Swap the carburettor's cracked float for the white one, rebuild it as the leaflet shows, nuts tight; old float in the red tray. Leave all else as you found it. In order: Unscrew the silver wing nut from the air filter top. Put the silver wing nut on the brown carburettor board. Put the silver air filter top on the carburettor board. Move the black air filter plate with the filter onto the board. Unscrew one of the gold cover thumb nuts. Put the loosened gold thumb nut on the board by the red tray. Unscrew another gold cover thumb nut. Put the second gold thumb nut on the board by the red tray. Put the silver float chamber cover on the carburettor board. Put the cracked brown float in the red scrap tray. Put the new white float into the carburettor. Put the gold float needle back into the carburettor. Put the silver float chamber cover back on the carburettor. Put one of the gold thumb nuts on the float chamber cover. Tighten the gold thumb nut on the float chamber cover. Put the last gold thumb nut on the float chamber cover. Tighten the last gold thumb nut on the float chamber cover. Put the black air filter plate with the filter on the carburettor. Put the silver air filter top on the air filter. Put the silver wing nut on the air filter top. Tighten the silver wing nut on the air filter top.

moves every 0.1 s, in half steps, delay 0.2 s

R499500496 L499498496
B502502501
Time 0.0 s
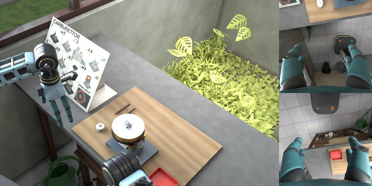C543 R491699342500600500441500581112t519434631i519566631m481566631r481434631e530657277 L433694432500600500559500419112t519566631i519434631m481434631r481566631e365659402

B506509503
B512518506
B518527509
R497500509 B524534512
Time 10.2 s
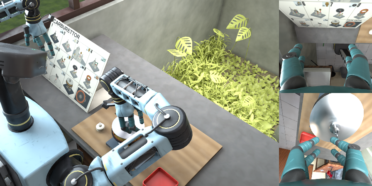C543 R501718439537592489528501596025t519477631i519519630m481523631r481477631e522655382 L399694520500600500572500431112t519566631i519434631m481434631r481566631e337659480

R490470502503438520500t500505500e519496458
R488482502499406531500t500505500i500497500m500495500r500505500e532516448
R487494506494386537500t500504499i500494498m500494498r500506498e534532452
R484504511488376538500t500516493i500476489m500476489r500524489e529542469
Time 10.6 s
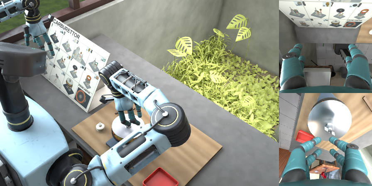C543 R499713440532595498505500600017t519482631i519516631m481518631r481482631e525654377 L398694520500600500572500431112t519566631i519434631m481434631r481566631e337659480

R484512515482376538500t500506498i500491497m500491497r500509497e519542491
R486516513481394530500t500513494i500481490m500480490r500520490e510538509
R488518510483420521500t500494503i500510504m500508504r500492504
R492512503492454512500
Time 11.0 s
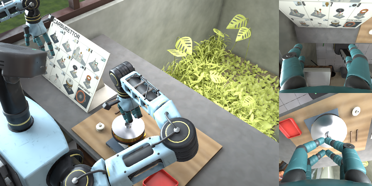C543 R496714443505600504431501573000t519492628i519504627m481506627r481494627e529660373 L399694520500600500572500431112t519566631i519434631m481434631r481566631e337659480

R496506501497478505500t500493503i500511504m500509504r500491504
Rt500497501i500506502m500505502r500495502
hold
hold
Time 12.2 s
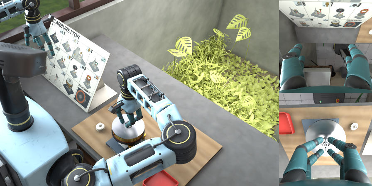C543 R495721444500600500430500572005t519489631i519511631m481510631r481490631e529665375 L399694520500600500572500431112t519566631i519434631m481434631r481566631e337659480

Rt500505500i500495500m500499500r500505500
Rt500502499i500496498m500495498r500505498
Rt500508496i500487493m500485493r500514493
Rt500513492i500478487m500477487r500522487
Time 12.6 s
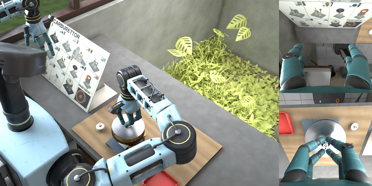C543 R495721444500600500430500571000t519492631i519509631m481509632r481492632e529665375 L399694520500600500572500431112t519566631i519434631m481434631r481566631e337659480

Rt500514492i500477487m500476486r500523486
R500498498500494500500
R500498498500462500500t500511495i500481490m500480489r500519489
R500498498500424500500t500508496i500485492m500484491r500516491e500504502
R500498498500398500500
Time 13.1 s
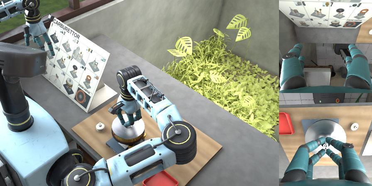C543 R495721444500600500426500567000t519494630i519507631m481507631r481493631e529665375 L399694520500600500572500431112t519566631i519434631m481434631r481566631e337659480

R500498498500388500500t500510495i500482491m500482490r500519490
R500498498500386500500t500512494i500480489m500480489r500521488e500506502
R500498498500386500500t500513493i500478487m500478487r500523486
R500498498500386500500
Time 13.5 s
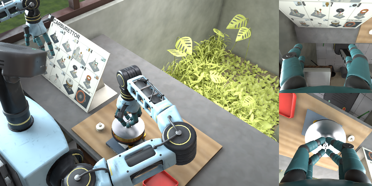C543 R495721444500600500400500509000t519493630i519507630m481507631r481493631e529667376 L399694520500600500572500431112t519566631i519434631m481434631r481566631e337659480

R502498498500386500500r500521488
R500498498500386500500e502508500
R500498498500386500500
R500498498500386498500
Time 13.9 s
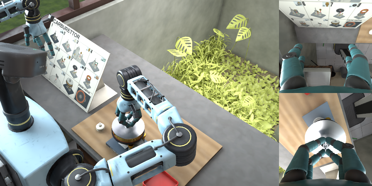C543 R495721444500600500417500444000t519494630i519507630m481507630r481494630e530668376 L399694520500600500572500431112t519566631i519434631m481434631r481566631e337659480

R500498498500392500500
R499496496500424500500
R499494496500460500500
hold
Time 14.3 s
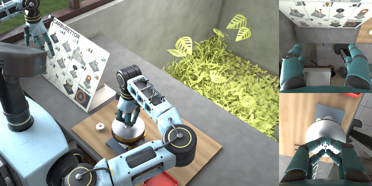C543 R495721444500600499466500406000t519494630i519507630m481507631r481494631e530670376 L399694520500600500572500431112t519566631i519434631m481434631r481566631e337659480

Rt499510495i500482490m500480489r500519489
Rt499508497i500485493m500484492r500516492
hold
Rr500516491
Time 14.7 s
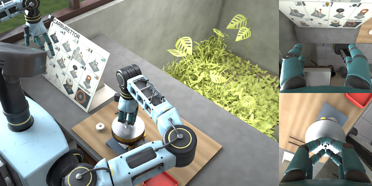C543 R495720444500600500472500404000t518493630i519507630m481507631r481493631e530670376 L399694520500600500572500431112t519566631i519434631m481434631r481566631e337659480

R500496498
R500486498e498488500
R498474500
R487468518500502500500
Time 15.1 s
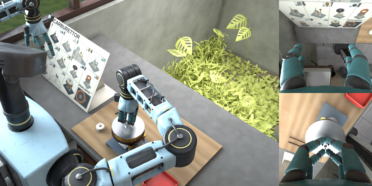C543 R495720444500600500472500404000t518493630i519507631m481507631r481493631e530669376 L399694520500600500572500431112t519566631i519434631m481434631r481566631e337659480

R473470543500504500500
R455488572502506500500
R442512591502506500500
R439542596502506500500t500510495i500483491m500481490r500518490e438512592
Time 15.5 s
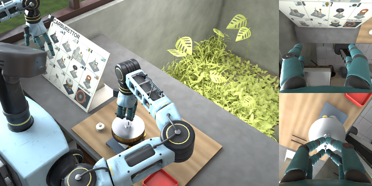C543 R491715451500600499470499405000t518493630i519507631m481507631r481493631e526667383 L399694520500600500572500431112t519566631i519434631m481434631r481566631e337659480

R442564591502506500500t500512494i500481489m500479488r500520488
R451584579502506500500t500513493i500479488m500477487r500522487
R458600566504506499500
R468614550504504499500r500522487
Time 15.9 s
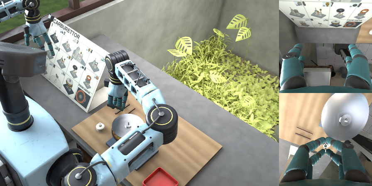C543 R482722465500600499467499406000t518493630i519507630m481507631r481493630e515670399 L399694520500600500572500431112t519566631i519434631m481434631r481566631e337659480

R476620537e461558535
R486610523e470552525
R492594512e478544516
R497566505
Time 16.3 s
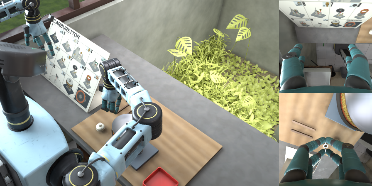C543 R476742475500600499465499406000t518494630i519507630m481507631r481493630e507680406 L399694520500600500572500431112t519566631i519434631m481434631r481566631e337659480

R498542500
R500524498502502500500
R499514496t500510495i500482490m500480489r500519490
R499508496t500508496i500485492m500483491r500516492
